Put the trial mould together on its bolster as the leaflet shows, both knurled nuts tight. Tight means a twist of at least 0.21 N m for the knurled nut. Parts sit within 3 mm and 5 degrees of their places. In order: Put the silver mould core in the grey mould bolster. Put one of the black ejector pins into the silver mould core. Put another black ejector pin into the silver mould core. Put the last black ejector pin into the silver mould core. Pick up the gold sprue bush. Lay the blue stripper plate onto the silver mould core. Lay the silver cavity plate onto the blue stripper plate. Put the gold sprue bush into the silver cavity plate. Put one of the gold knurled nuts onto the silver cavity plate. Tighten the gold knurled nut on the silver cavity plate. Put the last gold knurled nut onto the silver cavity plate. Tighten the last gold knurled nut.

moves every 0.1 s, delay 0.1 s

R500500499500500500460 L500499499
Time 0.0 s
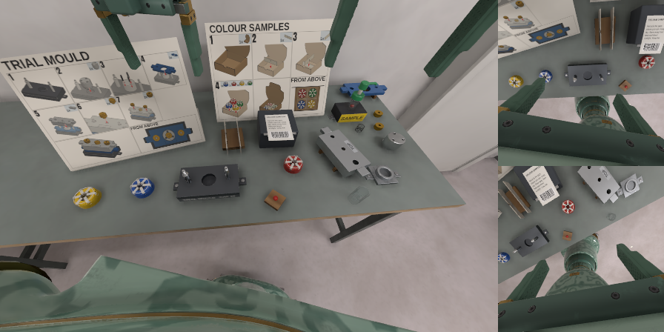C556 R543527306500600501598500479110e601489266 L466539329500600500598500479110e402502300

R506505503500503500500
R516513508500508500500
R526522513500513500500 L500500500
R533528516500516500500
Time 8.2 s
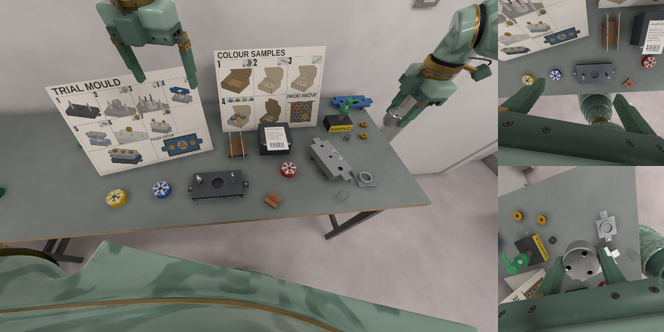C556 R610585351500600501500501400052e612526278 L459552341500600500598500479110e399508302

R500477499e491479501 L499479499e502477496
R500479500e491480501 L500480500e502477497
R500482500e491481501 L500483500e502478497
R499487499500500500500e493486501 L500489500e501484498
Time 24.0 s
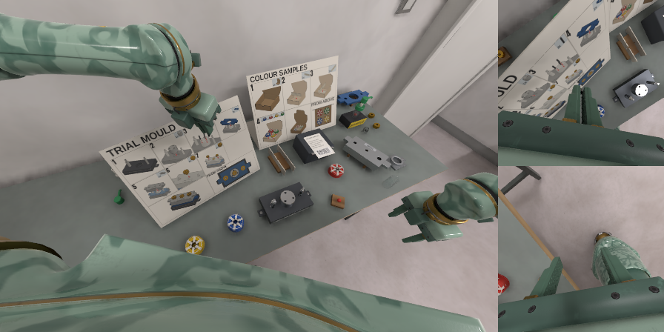C556 R614632285500600500507500400063e639541227 L479585332511596527591501460005e404525312

L541530478
L542528479
L543527480
L544527481
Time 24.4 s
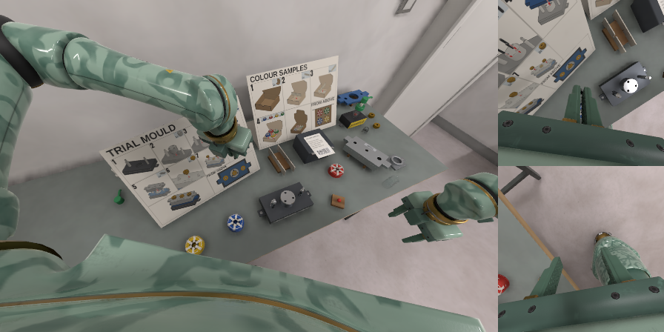C556 R614632284500600500507500400063e639541227 L497598323511596527591501460005e425530320

L545526481
L545525482
L545525482
L544525482
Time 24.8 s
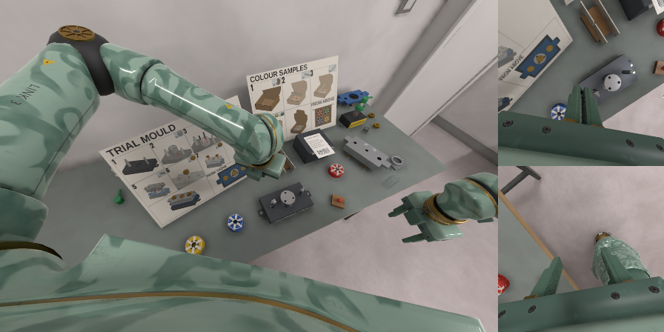C556 R614632284500600500507500400063e639541227 L516610315511596527591501460005e448537323

L542525483
L533525487
L521524492
L510523496
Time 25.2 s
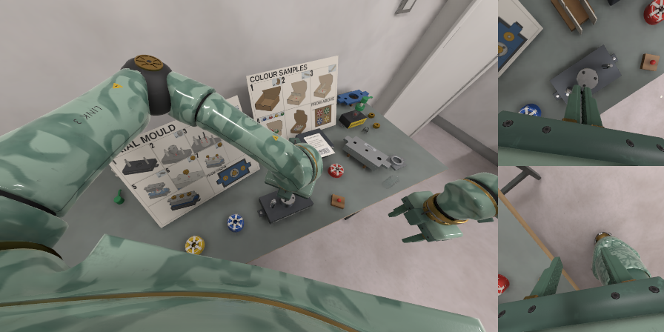C556 R614632285500600500507500400063e639541227 L532621309511596527591501460005e464546319

L503521499
L501513500
hold
hold
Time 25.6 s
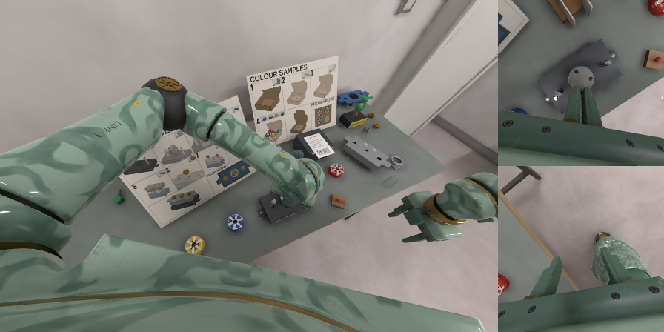C556 R614632284500600500507500400063e639541227 L534628308511596527591501460005e465551318

hold
hold
hold
L499500500
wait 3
L498504500500500499500
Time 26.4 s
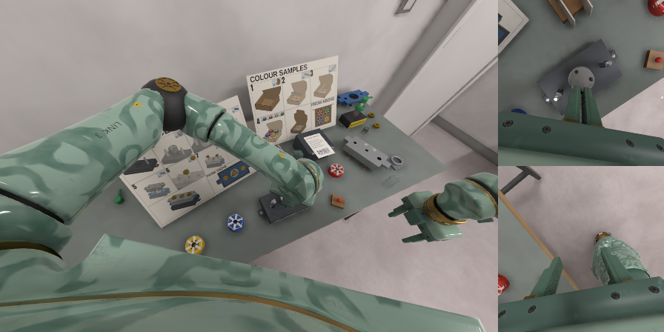C556 R614632284500600500507500400063e639541227 L534628308511596527591501460005e465551318

L496509500
L497509500
L499507500
L500505500
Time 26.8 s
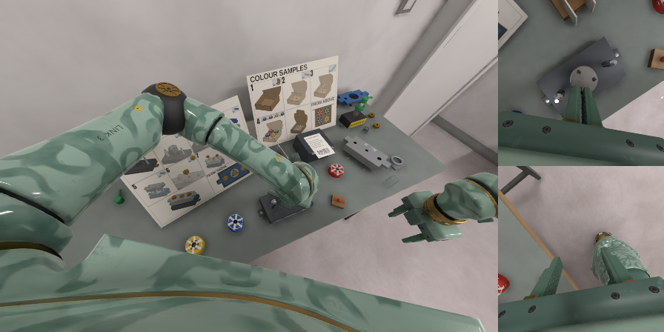C556 R614632284500600500507500400063e639541227 L533632308512596527591500460005e464553318

L500505500
L499506500
L499507499
L500508500
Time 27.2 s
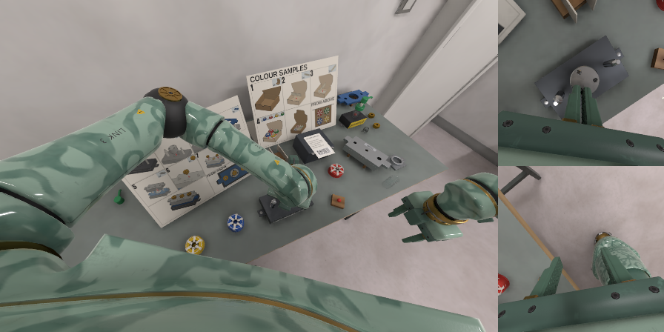C556 R614632285500600500507500400063e639541227 L533634308512596527591500460005e464555317

L500508500
hold
hold
hold
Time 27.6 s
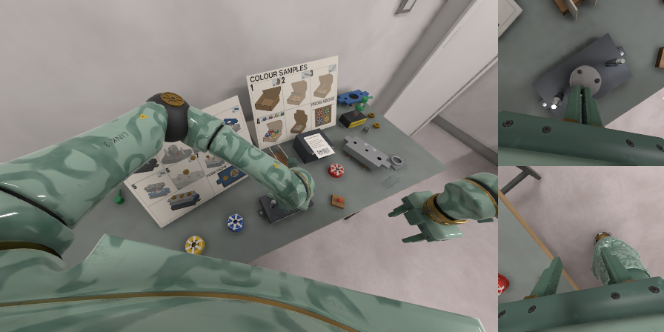C556 R614632284500600500507500400063e639541227 L533637308512596527591500460005e464557317

L500500500500501500513
hold
hold
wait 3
L499484500
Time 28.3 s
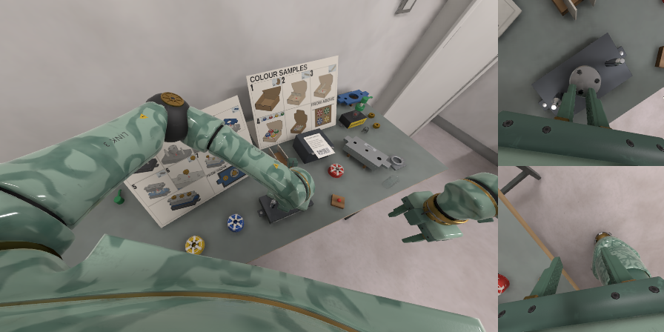C556 R614632284500600500507500400063e639541227 L533637308512596527591500459018e464557317

L496468501
L486460505
L475458509
L464461513
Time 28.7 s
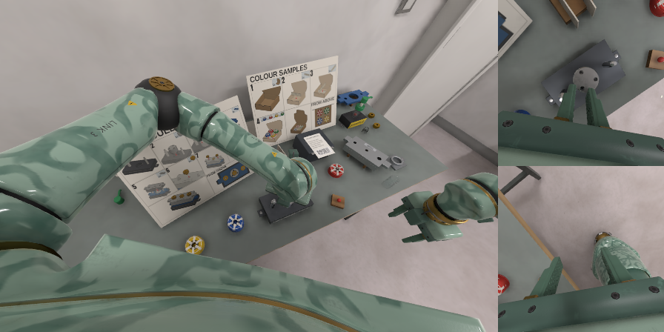C556 R614632285500600500507500400063e639541227 L529623310513595527591500459018e457546321

L458466516500499500503
L456468517
L456468517
L456468516499500501500
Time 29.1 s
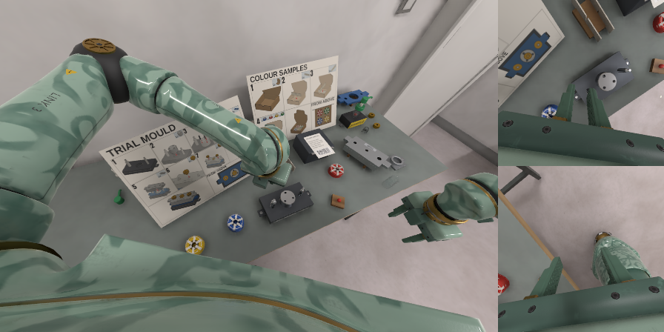C556 R614632284500600500507500400063e639541227 L511608316513595527591499459021e435534322

L456468516
L456469517
L456469517
L454471518
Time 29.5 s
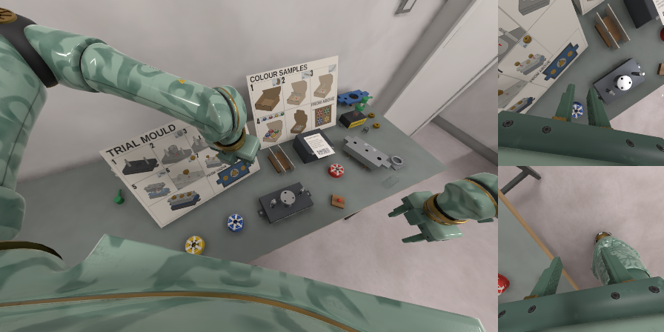C556 R614632284500600500507500400063e639541227 L492595324513596526591499459021e413526316

L453473519
L453476521
L452478522
L451481523501499501500
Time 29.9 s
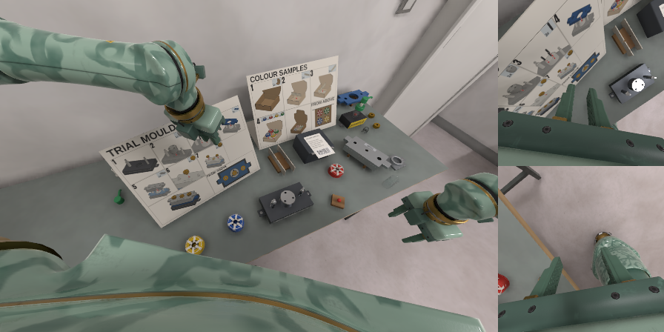C556 R614632284500600500507500400063e639541227 L473584332513596526591499459021e393524304

L450483523
L449486523
L449491522500500501500
L448498521
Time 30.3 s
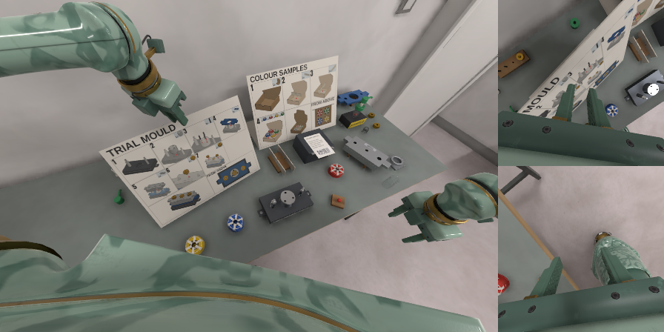C556 R614632284500600500507500400063e639541227 L451577342513595527591499459021e380527291

L448506520
L449514518
L451520517
L454527516
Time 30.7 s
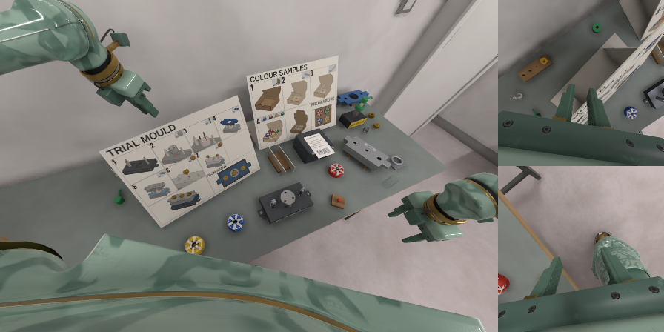C556 R614632284500600500507500400063e639541227 L430581350513596526591499459021e374532281

L458533514501500501500
L463539513
L467543513
L470546513
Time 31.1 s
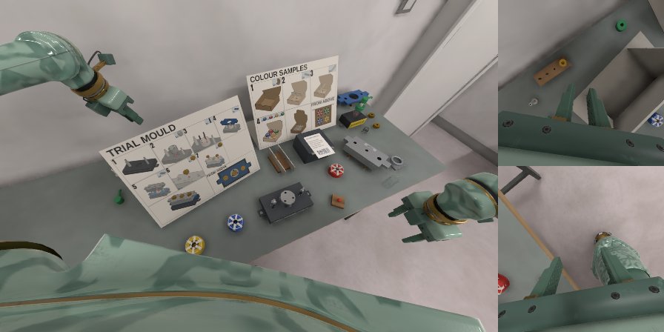C556 R614632285500600500507500400063e639541227 L412596356513596527591500459021e372536278

L472547512
L472546511
L472546511
L472546512500500501500e510511516
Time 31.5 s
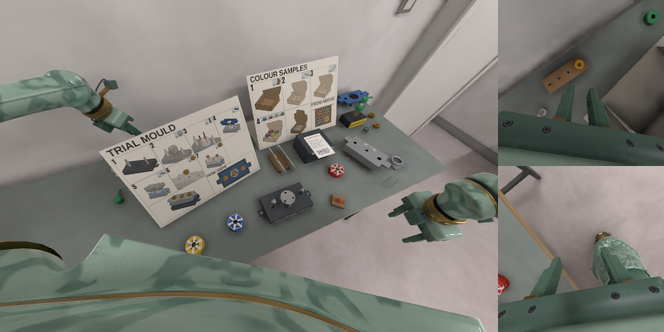C556 R614632284500600500507500400063e639541227 L400616362513596527591499459021e375541282

L474544511e512513518
L482536508e511512515
L491528504
L497515501
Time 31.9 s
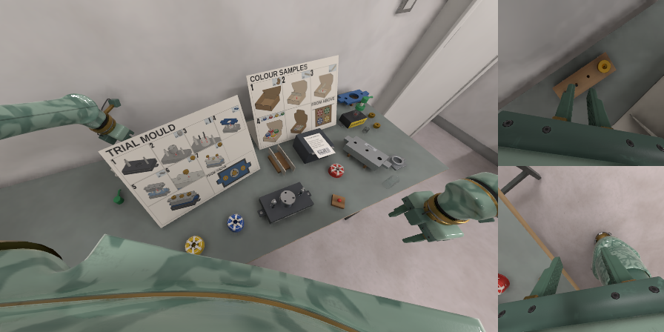C556 R614631284500600500507500400063e639540227 L390633366512596526591500459021e379546289

L500505500501500500500
hold
hold
hold
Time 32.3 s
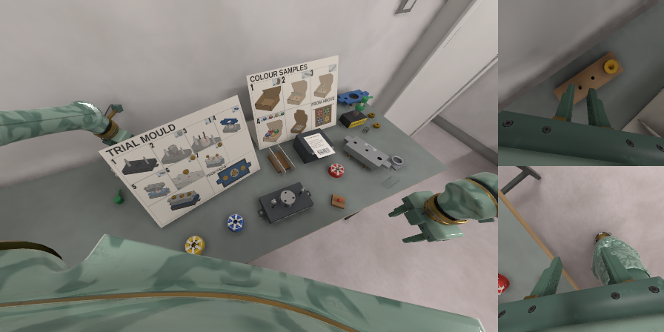C556 R614631284500600500507500400063e639540227 L390636366512595527591500459021e380546289

hold
L501499500
hold
hold
L501500500
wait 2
L500508499
